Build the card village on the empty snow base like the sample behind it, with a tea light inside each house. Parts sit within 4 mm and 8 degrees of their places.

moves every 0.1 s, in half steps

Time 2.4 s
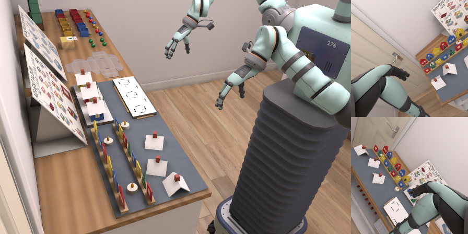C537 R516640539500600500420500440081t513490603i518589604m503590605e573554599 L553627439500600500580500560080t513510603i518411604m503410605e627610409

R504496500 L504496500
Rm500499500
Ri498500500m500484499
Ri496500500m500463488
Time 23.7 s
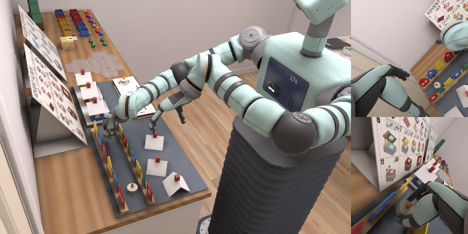C537 R452695475485598490446500584019t513517604i514560605m505537556e519650517 L508642423500600500591500542080t513510603i518411604m503410605e574601373

R510440550500494500500e495496562
R515450575500490500500m500501498
R518462595500488500500
R518472605500486500500
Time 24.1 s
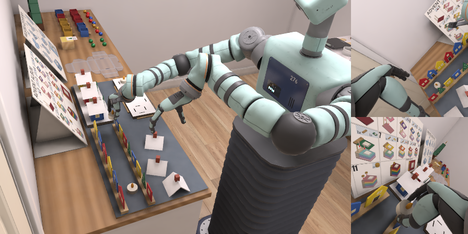C537 R455685492486598489439500580019t513517604i514560605m505537554e519650536 L508642423500600500591500542080t513510603i518411604m503410605e574601373

R517480607502486498500
R517486607502486498500
R517492607500486500500
R517496607500486500500
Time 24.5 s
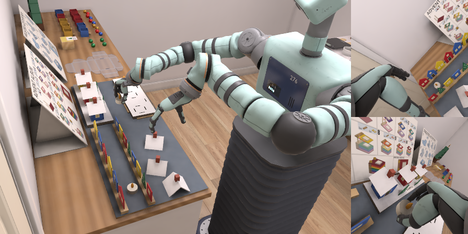C537 R459684516487598488431500572019t513517604i514560605m505538553e527647560 L508642424500600500591500542080t513510603i518411604m503410605e574601373

R518500605500486498500
R520506605500486498500e552460584
R520510605500486500500e555454578
R518518603502488500500
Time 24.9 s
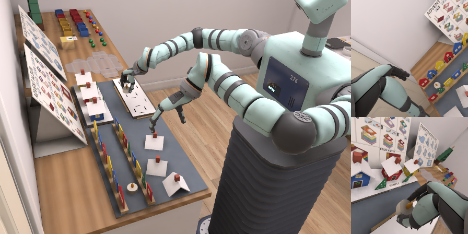C537 R462685537489598486424500565019t513517604i514560605m505538553e539638580 L508641424500600500591500542080t513510603i518411604m503410605e574601373

R516526597502488500500
R515536581500488500500
R511548563500492500500t502511498i500489497m500500499
R506550536500496500500
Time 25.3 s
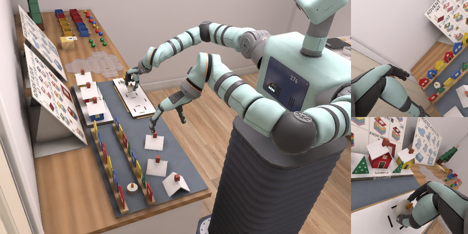C537 R465696556490599486419500558019t513517604i513560605m505538553e549634588 L508641424500600500591500542080t513510603i518411604m503410605e574602373

R505546514500498500500
R504534502
R504520498
R504508498
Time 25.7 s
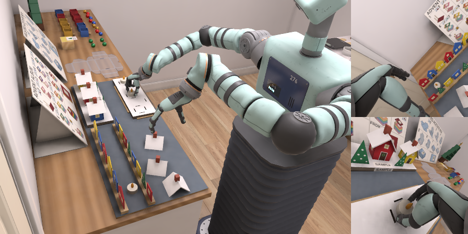C537 R465703557491599486418501558019t514517604i512560605m505537552e550638588 L508642423500600500591500542080t513510603i518411604m503410605e574602373

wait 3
Rt500508499i501493499
Rt500503500i500497500
Rt500499500i500501500
Rt500499500i500501500
R502496500t500498500i500502500
R502492500t500498500i500502500
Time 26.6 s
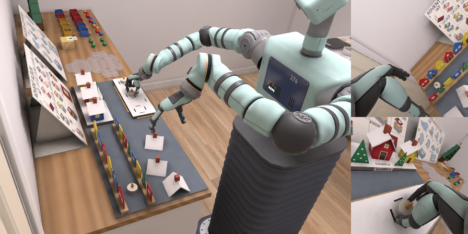C537 R465703557490599486418500558022t514515605i512561605m505537552e550639588 L508642424500600500591500542080t513510603i518411604m503410605e574602373

R502480498t500494500i500506500m500500502
R502466498t499495500m500499505
R504446498500498500500t499497500i500505500m500498506
R504430494m500499506
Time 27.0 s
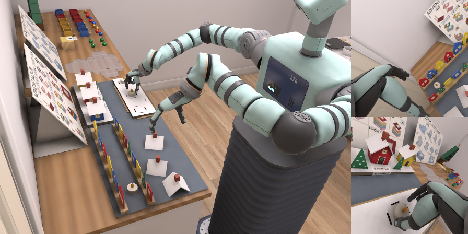C537 R465696557490599486418500558029t514510605i512567605m505536557e550634589 L508642424500600500591500542080t513510603i518411604m503410605e574602373

R505422480500492500500m500500505
R506422462502484500500
R508434446504474498500i501500500
R511450436504466496500
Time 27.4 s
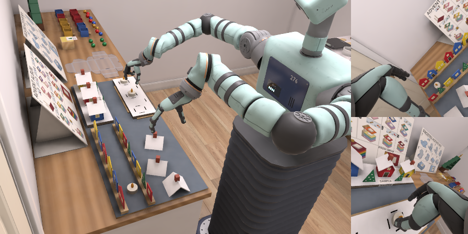C537 R466681549492599487412500547030t513510605i512569605m505536562e548624590 L508641424500600500591500542080t513510603i518411604m503410605e574602373

R509462432504464498500m500500501
R509470432504464498500
R511476432504462498500
R511478434504462500500
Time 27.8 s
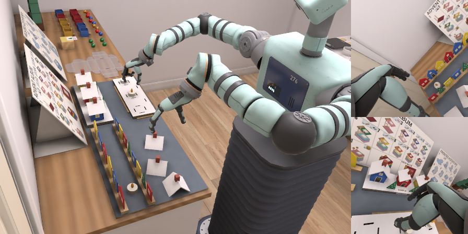C537 R467675536497599489403500525030t513510605i513568605m505536562e545624587 L508642423500600500591500542080t513510603i518411604m503410605e574602373

R511480432504462500500
R511484430504464500500
R511486430504464500500
R511486430502462500500
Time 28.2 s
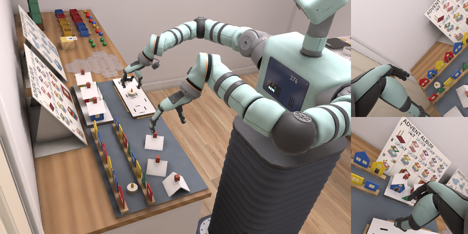C537 R470672520500600493400500493030t513510605i513568605m505536562e540628583 L508642424500600500591500542080t513510603i518411604m503410605e574602373

R511488432504462500500
R511490432504464500500
R513490430504464500500
R513492430504464502500
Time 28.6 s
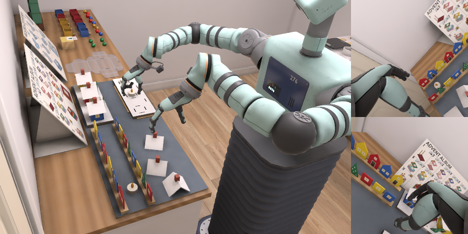C537 R471670506502600496405501468030t513510605i513568605m505536562e534632576 L508642424500600500591500542080t513510603i518411604m503410605e574602373

R513494430502464502500
R511494430502462502500
R511494430504462504500
R513496430504464504500
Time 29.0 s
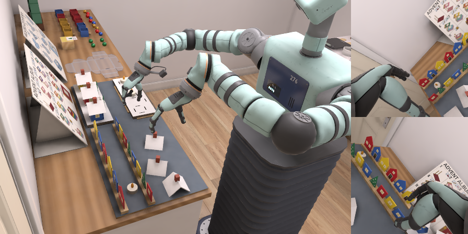C537 R473670491501600499418500443030t513510605i513568605m505536562e527637568 L508642424500600500591500542080t513510603i518411604m503410605e574602373

R513498430502464502500
R513498430502464504500
R513498430502464504500
R513500432502464504500
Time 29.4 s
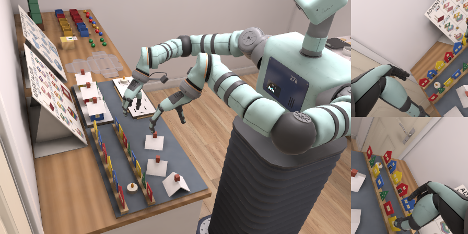C537 R475670474498600502440500420030t513510605i513568605m505536562e522640557 L508642423500600500591500542080t513510603i518411604m503410605e574601373

R511500432502464506500
R513502432502462504500
R513504432502462504500
R513504432502464506500
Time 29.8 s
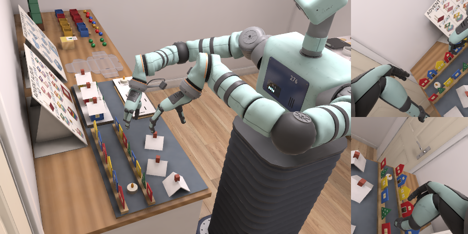C537 R477671461495600503462500408030t513510605i513568605m505536562e518642544 L508642423500600500591500542080t513510603i518411604m503410605e574601373

R513506432500464506500
R513508432500464506500
R513510432500464506500
R511510434500464506500
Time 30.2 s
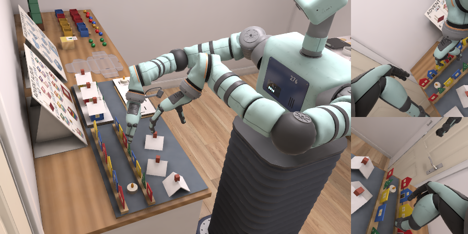C537 R479673446490599501489500401030t513510605i513568605m505536562e516644531 L508642423500600500591500542080t513510603i518411604m503410605e574601373

R511514434500464504500
R513518436500464504500
R513522438498464506500
R513526438498464506500
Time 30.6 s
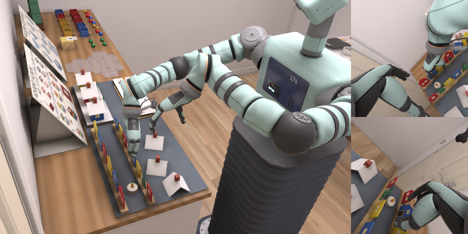C537 R481679430487599497520500402030t513510605i513568605m505536562e516645515 L508642423500600500591500542080t513510603i518411604m503410605e574601373

R511536440498466506500
R510548444498472506500
R510552462498482504500
R507548480500490502500
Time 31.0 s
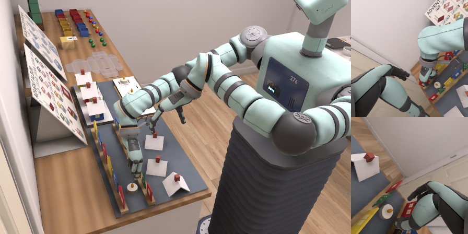C537 R482689418485599493540500408030t513510605i513568605m505536562e520645500 L508642423500600500591500542080t513510603i518411604m503410605e574601373

R502536492
R502524500
R504510502
hold
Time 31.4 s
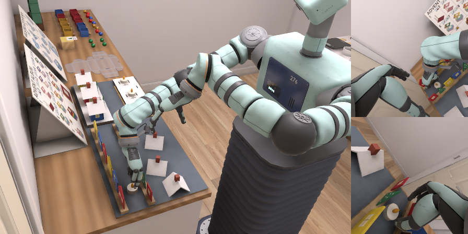C537 R482696417485599493542500409030t513510605i513568605m505536562e522647496 L508642423500600500591500542080t513510603i518411604m503410605e574601373

hold
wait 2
R502496504
hold
hold
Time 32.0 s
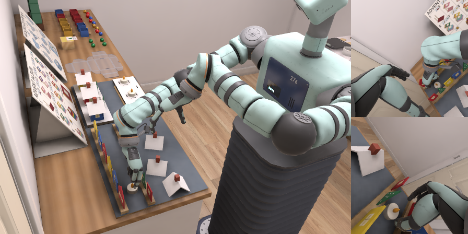C537 R482696417485599493542500409030t513510605i513568605m505536562e522647497 L508642423500600500591500542080t513510603i518411604m503410605e574601373

hold
R502506502
R502518502
R502526502
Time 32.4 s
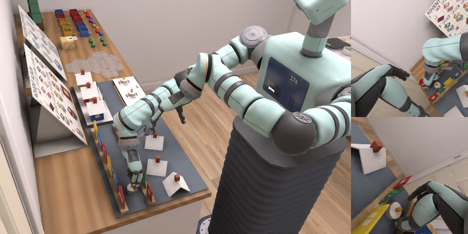C537 R482699417485599493542500409030t513510605i513568605m505536562e523647496 L508642423500600500591500542080t513510603i518411604m503410605e574601373

R502530502
R504528502
R504522502500500502500
R504514502
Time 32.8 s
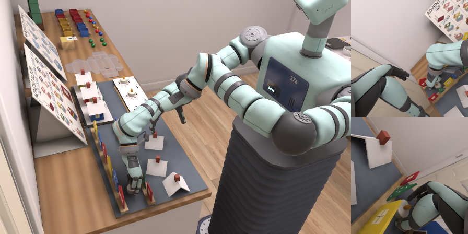C537 R482705417484599493542500409030t513510605i513568605m505536562e525649493 L508642423500600500591500542080t513510603i518411604m503410605e574601373

R504506502
R504500502
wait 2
Rt500505500i500495500
hold
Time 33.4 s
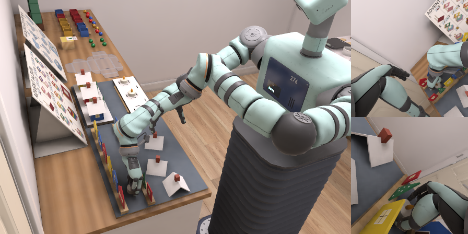C537 R482706417484598493542500409030t513510605i513568605m505536562e525649493 L508642423500600500591500542080t513510603i518411604m503410605e574601373

Ri500495500
Rt500504500i500495500
Rt499504500i499495500
Rt499504500i499495500
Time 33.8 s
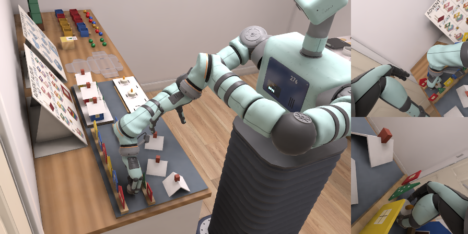C537 R482706417484598493542500409021t513516605i513561605m505536562e525649493 L508642423500600500591500542080t513510603i518411604m503410605e574601373

Rt500501500i500499500
Rt500505499i501495499m500500499
Rt501510498i502491498m500500497
Rt501511498i502490498
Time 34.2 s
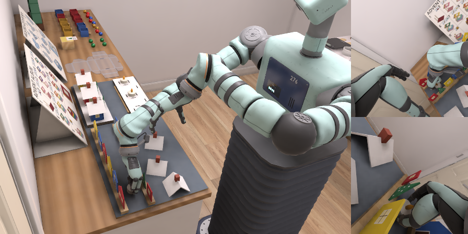C537 R482706417484598493542500409018t513517605i513560605m505536561e525649493 L508642423500600500591500542080t513510603i518411604m503410605e574601373

R504490502t501512498i501489498m500500497
R504476502m500500497
R504456502
R502438502m500500497
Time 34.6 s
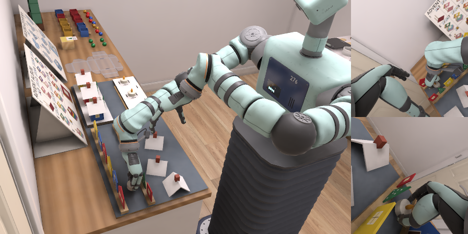C537 R482700417484598493542500409018t513518605i513560605m505536557e524649495 L508642423500600500591500542080t513510603i518411604m503410605e574601373

R501426514500502500500
R503420534500506500500
R500426558500512500500m500500498
R499438580500518498500
